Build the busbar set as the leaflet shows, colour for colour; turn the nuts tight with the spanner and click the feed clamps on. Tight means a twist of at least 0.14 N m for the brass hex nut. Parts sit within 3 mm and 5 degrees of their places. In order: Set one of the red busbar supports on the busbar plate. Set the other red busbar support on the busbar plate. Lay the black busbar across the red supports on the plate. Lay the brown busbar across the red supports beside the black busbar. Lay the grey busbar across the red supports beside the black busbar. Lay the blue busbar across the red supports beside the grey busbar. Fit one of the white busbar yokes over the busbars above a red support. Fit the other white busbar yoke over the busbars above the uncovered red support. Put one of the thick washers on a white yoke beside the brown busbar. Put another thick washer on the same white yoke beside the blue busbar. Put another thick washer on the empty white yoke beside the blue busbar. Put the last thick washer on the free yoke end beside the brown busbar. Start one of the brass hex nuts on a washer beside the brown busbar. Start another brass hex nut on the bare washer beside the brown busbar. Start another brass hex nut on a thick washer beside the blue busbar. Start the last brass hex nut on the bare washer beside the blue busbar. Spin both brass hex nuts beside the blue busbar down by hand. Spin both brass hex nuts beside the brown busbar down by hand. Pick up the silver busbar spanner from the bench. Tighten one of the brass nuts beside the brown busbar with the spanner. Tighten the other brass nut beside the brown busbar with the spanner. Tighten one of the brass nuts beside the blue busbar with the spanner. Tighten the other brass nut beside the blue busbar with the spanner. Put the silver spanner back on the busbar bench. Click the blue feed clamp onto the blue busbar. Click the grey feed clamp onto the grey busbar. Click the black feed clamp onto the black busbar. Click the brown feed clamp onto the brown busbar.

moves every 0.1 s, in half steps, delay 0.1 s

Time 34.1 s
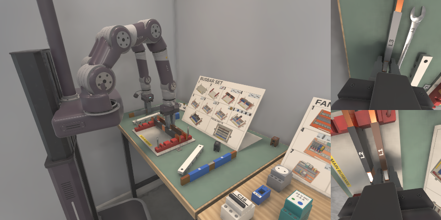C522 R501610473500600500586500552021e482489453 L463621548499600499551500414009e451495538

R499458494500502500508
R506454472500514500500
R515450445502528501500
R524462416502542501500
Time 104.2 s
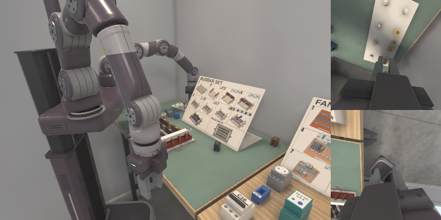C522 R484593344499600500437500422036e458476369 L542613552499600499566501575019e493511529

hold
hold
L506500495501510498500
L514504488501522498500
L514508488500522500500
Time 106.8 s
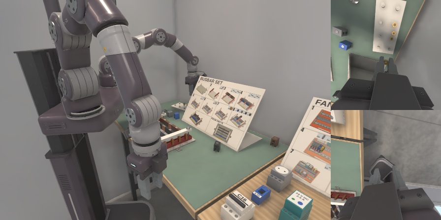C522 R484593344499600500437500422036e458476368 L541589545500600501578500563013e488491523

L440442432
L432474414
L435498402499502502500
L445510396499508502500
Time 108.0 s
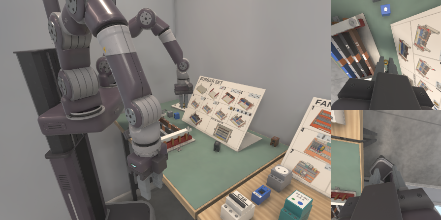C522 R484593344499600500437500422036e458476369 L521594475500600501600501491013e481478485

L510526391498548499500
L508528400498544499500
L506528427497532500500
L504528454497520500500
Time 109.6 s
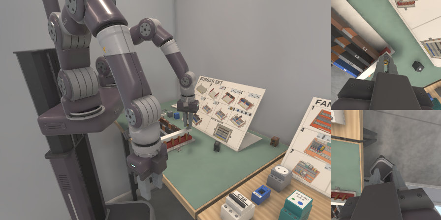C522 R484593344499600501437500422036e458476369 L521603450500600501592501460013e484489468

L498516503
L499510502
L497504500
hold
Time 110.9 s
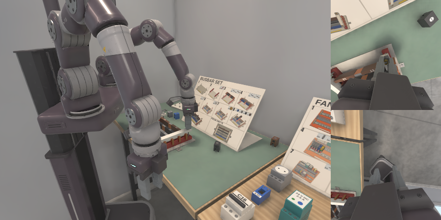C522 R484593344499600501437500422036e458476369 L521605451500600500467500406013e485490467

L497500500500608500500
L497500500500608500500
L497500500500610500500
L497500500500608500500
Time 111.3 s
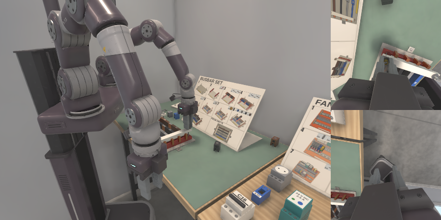C522 R484593344499600501437500422036e458476369 L521605451499600500408499461013e485490467

L497500500500608500500
L497500500500608500500
L497500500500610500500
L497500500500602500500
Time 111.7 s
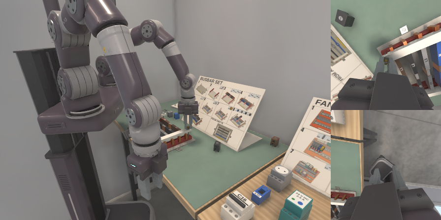C522 R484593344499600501437500422036e458476369 L521605451499600500409499542013e485490467

L497500500500562500500
L497500500500520500510
L497500500500504500507
hold
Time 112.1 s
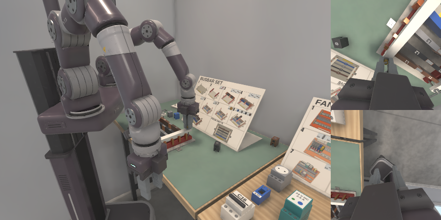C522 R484593344499600501437500422036e458476369 L521606450499600500418499558020e485491467

hold
L498496503
L498482503
L498468506500498500500
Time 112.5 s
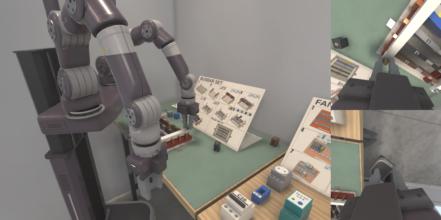C522 R484593344499600501437500422036e458476369 L521603451499600500418499557020e485489468

L496458529500492500500
L489454559500484500500
L484466590500476500500
L483480616500470500500
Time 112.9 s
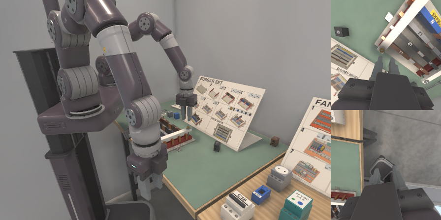C522 R484593344499600501437500422036e458476369 L519595465499600500411500545020e482481476

L484486624500468500500
L487488627502466501500
L490488626502466501500
L494488624502466501500
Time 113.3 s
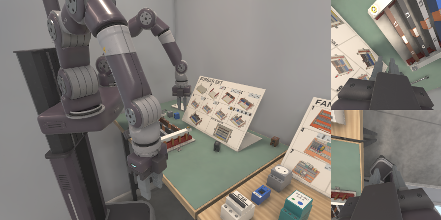C522 R484593344499600501437500422036e458476369 L517593489499600499403500524020e480476492

L500488626503466500500
L506490625503466500500
L512496627502466501500
L517506623502468501500
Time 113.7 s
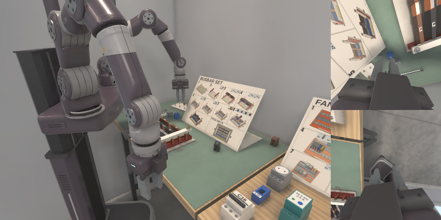C522 R484593344499600501437500422036e458476369 L520591519499600499400499495020e480477508

L521522618503468500500
L524538616503468500500
L527548613503470500500
L529550610503470500500
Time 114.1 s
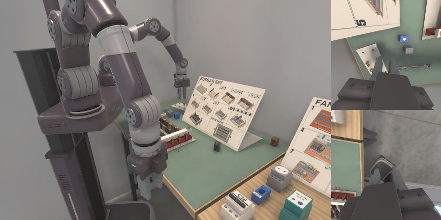C522 R484593344499600501437500422036e458476369 L525599541499600499403499475020e484488523

L528550604503472500500
L527548599503474500500
L522544572503480500500
L514538542501488498500
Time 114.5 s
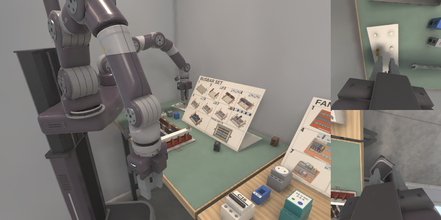C522 R484593344499600500437500422036e458476369 L531610562498600499410498456020e487505535

L506522519502494497500
hold
hold
hold
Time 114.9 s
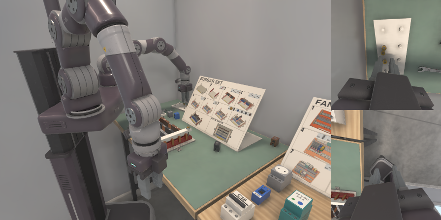C522 R484593344499600500437500422036e458476369 L532612563499600500411499455020e488508536

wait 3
L498498499
hold
hold
L494502508500514500500
L491506516500526500500
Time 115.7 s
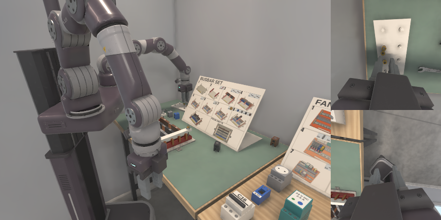C522 R484593344499600500437500422036e458476369 L532612563499600500410499456020e487508536

L490510517500524500500
L489510515500520500500
L494506508
L497504500
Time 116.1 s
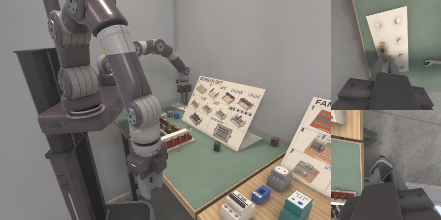C522 R484593344499600500437500422036e458476369 L530615567499600500404499472020e487511538

L498506499500500500500
L498512499
L497516500
L497514500
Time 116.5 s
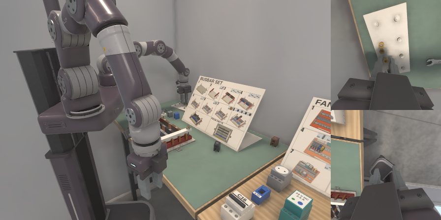C522 R484593344499600500437500422036e458476369 L530617567499600499404499473020e487513539

L498508499
L498500499500500500480
hold
hold
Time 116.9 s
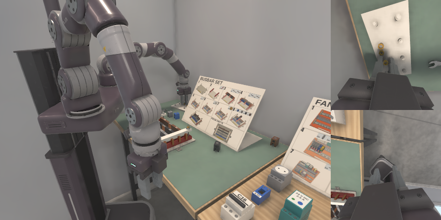C522 R484593344499600500437500422036e458476369 L530619567499600499404499472012e487514539

hold
hold
L498490499
L497478498500498500500
L489462485500482500500
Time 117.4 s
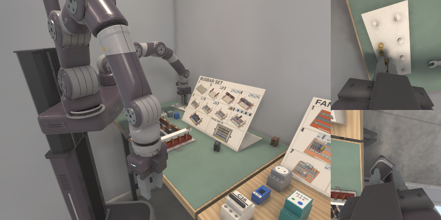C522 R484593344499600500437500422036e458476369 L530617567499600499404499472012e487512538

L479454468500460500500
L467462449500436500500
L457476437499420502500
L452482430499412502500
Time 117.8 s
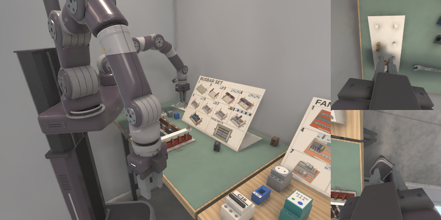C522 R484593344499600500437500422036e458476369 L525610559500600500421500439012e484499533

L453484429499408502500
L453484429499408502500
L451484428499408502500
L451484428497408500500
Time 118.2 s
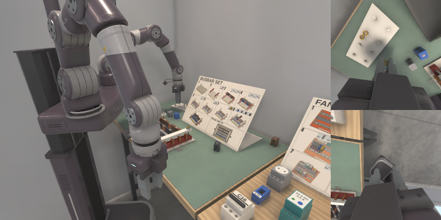C522 R484593344499600500437500422036e458476369 L513606541499600500486500401012e481488525

L453484429497408500500
L453484429499408502500
L451484428499408502500
L453484429500410500500
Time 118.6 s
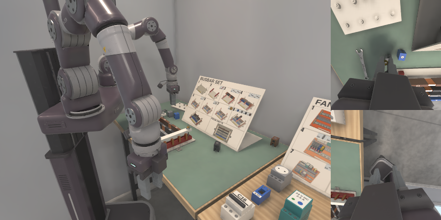C522 R484593344499600500437500422036e458476369 L503602526499600500553500415012e477480516

L454486430500410500500
L455486433497414500500
L458490438497420500500
L468502455499438502500
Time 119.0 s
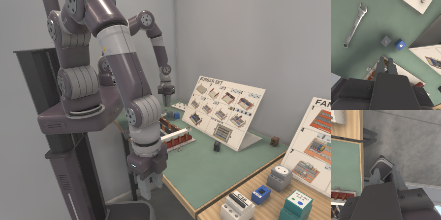C522 R484593344499600500437500422036e458476369 L494599511499600500594501465012e474475507

L479512470499460502500
L488510486498480499500
hold
hold
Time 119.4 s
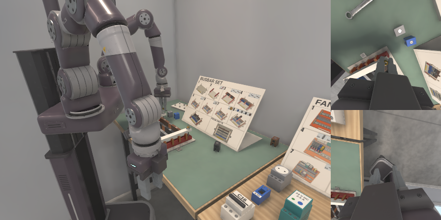C522 R484593344499600500437500422036e458476369 L491601507499600500599501484012e474476505

hold
hold
L496502482
L493504468502500501500
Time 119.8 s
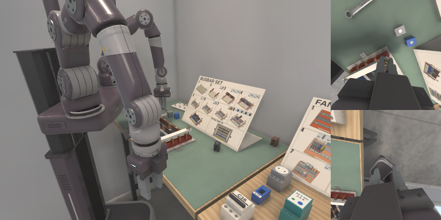C522 R484593344499600500437500422036e458476369 L490602504499600500599501484012e475476503

L495502476
L499502492
L499510502
L498518503
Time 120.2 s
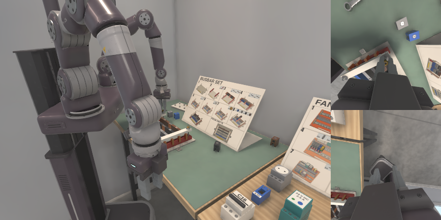C522 R484593344499600501437500422036e458476369 L490603502498600500599502484012e476477501

hold
hold
hold
L497502500498500499500
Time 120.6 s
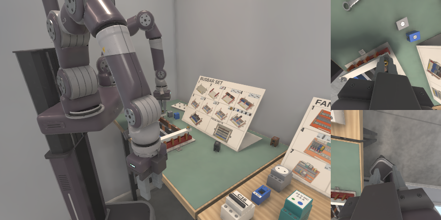C522 R484593344499600501437500422036e458476369 L490603502499600500599501484012e476477501

L499498502
L498498503
L496500505
L495504504
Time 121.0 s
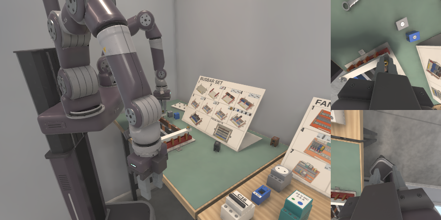C522 R484593344499600501437500422036e458476369 L490603503499600500599501484012e476477501

L496510502
L499512502
L499510502
L499510502
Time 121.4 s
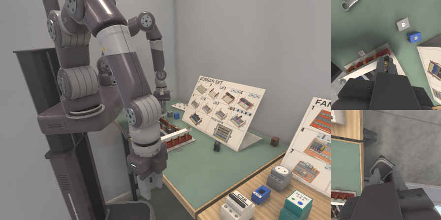C522 R484593344499600501437500422036e458476369 L490605503499600500599501484012e477479502

hold
hold
L499512502501546498500
L499512502501592498500e506510499
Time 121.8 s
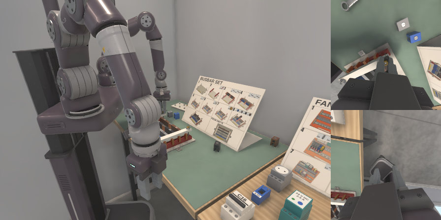C522 R484593344500600501437500422036e458476369 L490605503500600500592500461012e477479502

L498512499500608500500e506510499
L498512499499610502500e506510499
L497512500499610502500e507510500
L497512500500610500500e506510499
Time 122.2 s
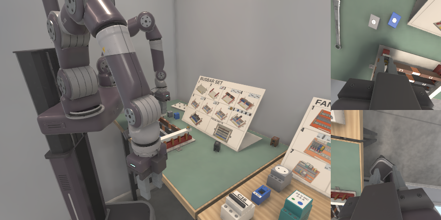C522 R484593344499600501437500422036e458477369 L490605503500600500533500405012e477479502

L497512500502608501500e507510497
L497512500502608501500e507510497
L496510499500610500500e506508499
Re501500498 L496510499499610502500e503510500
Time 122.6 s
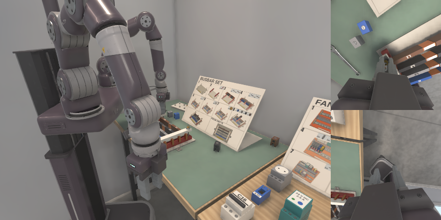C522 R484593344499600501437500422036e458477369 L490605502500600500452500412012e477479501

L494510501502610501500e506510499
L494510501500608500500e507510500
L496510502499608502500e507510500
L496510502502610501500e503510500
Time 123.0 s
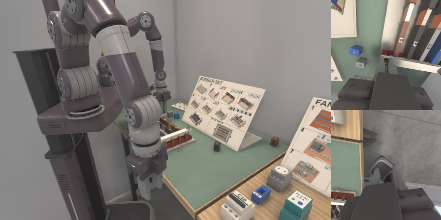C522 R484593344499600501437500422036e458476369 L490605502500600500406500466012e477479501

L496510502500610500500e506508499
L496510502500602500500e506508502
Re501500498 L496510502500564500500e504510501
L496510502500524500510
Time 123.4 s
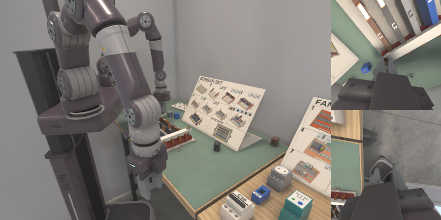C522 R484593344499600501437500422036e458476369 L490605502500600500406500534015e476479501

L496510502500504500509
L499504502500500500500
L499488502
L501474506
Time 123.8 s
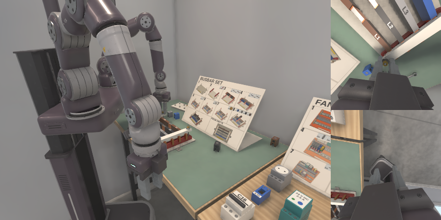C522 R484593344499600501437500422036e458476369 L490604502500600500406500535021e476479501

L513464519500494500500
L529468535500488500497
L551486559500480500500
L568508576500476500500
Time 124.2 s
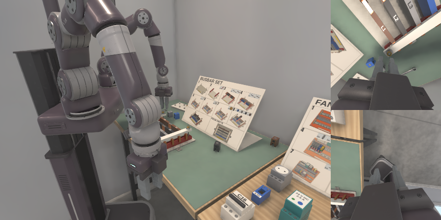C522 R484593344500600501437500422036e458476369 L497599510500600500404500527018e474476506

L575518584500474500500
L578520586500472500500
L577520585501472498500
L574518585503472500500
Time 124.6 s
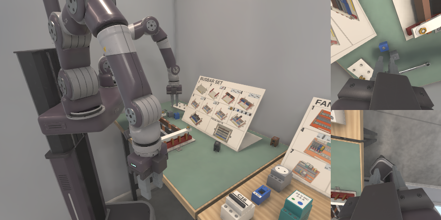C522 R484593344499600501437500422036e458476369 L514604528499600499400499506018e482485517

L574518585503472500500
L575520584501472498500
L573520580502472497500
L568520574502474497500
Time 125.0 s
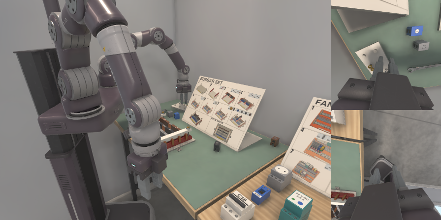C522 R484593344499600500437500422036e458476369 L532609548499600499402499483018e488499526

L547524551501482498500
L527526532501490498500
L514516515
hold
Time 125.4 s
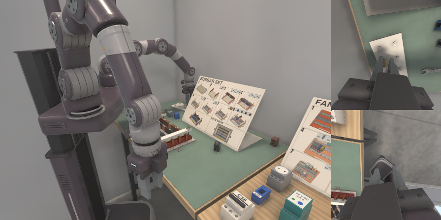C522 R484593344499600500437500422036e458476369 L538613554499600499403499476018e491510530

hold
hold
L494504515
L492508529
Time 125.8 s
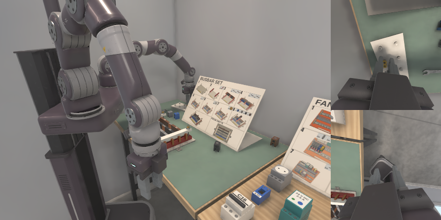C522 R484593344499600501437500422036e458476369 L537614556499600499403499476018e491511531

L495506521
L498504506503500500500
L498508499
L498512499
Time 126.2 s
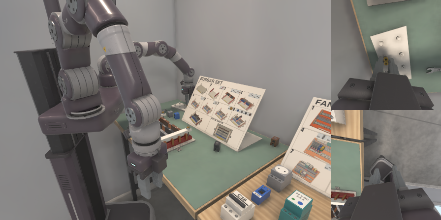C522 R484593344499600500437500422036e458476369 L537616558499600500403500476018e491513532

L498514499
L497514500
L497508500
L497502500500500500482
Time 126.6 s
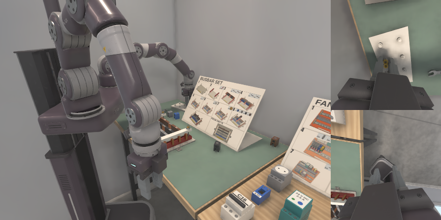C522 R484593344499600500437500422036e458476369 L537619558500600500403500476016e491515533

L500498500
hold
hold
L498496499
L498488499
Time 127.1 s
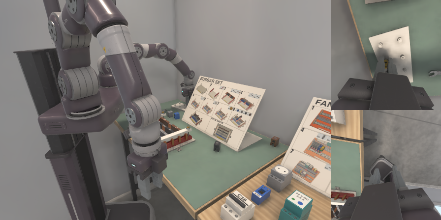C522 R484593344499600500437500422036e458476369 L537619558499600500403500476012e491516533

L495478496500498500500
L484462478500488500500
L470450456500476500500
L454454430497462500500
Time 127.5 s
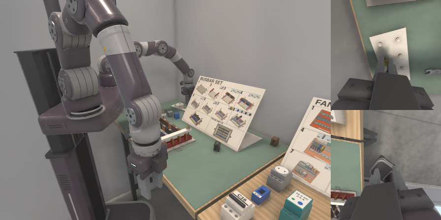C522 R484593344499600500437500422036e458476369 L535613555500600501405500470012e489505530

L442466409497452500500
L438472401499448502500
L441476401499448502500
L442480399497448500500
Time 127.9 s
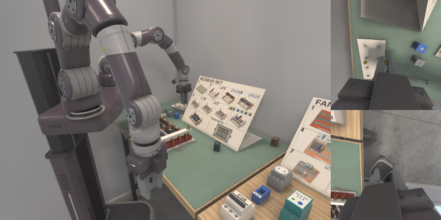C522 R484593344499600500437500422036e458476369 L524605536500600501421501438012e484490518

L442484396497446500500
L445488396497448500500
L449492394497448500500
L451496393496448502500
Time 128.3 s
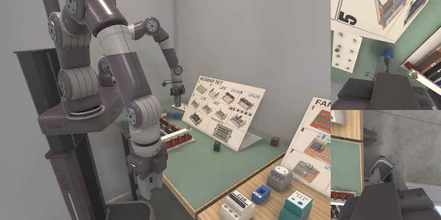C522 R484593344499600500437500422036e458476369 L512602513501600501452502412012e480481505

L452496392496448502500
L456496390499448502500
L459494389497450500500
L462494389497450500500
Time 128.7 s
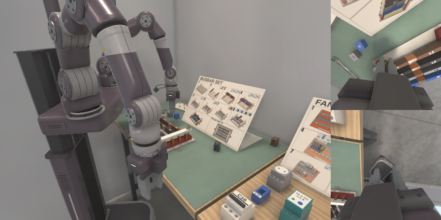C522 R484593344499600500437500422036e458476369 L502601486500600501494501400012e477478489

L463496387497450500500
L467496385497450500500
L469494386497452500500
L470494387497452500500
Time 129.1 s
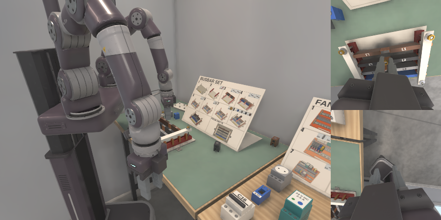C522 R484593344499600500437500422036e458476369 L495600465500600502527502404012e471477472

L472496386497452500500
L472498388497454500500
L477500399497458500500
L481508424497468500500
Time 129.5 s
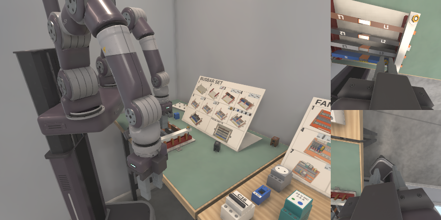C522 R484593344499600500437500422036e458476369 L490600441500600502558502419012e466480458

L486516451497480500500
L495512476497490500500
L497504493498496499500
hold
